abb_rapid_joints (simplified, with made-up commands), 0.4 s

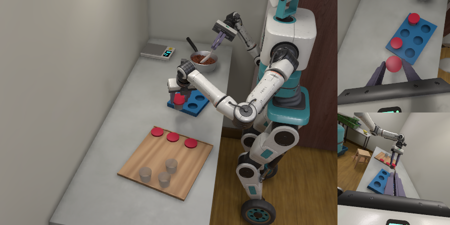R joints 9 10 13 130 -93 95 116, 382 -79 224, 23 95 -23, 91 -12 40, 3. L joints 45 61 -35 104 -94 86 -32, 481 281 110, 19 -38 -91, -90 -44 0, 58. Torso joints 360. Base. Camera 186 1555 1091, 20 -75 -63, -96 -27 1
T_ROB_R: MoveAbsJ [9.0,10.5,12.9,129.6,-92.8,94.8,116.4], v10, fine, tool0;
T_ROB_R: g_MoveTo 3.4;
T_ROB_L: MoveAbsJ [44.5,61.3,-35.0,104.3,-93.6,85.8,-31.9], v10, fine, tool0;
T_ROB_L: g_MoveTo 57.8;
Set_torso [359.7];
Set_base [0.0,0.0,0.0];

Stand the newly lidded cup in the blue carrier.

T_ROB_R: g_MoveTo 0.0;
T_ROB_L: MoveAbsJ [49.2,50.0,-41.4,111.7,-104.6,87.3,-9.7], v300, fine, tool0;
T_ROB_L: g_MoveTo 55.7;
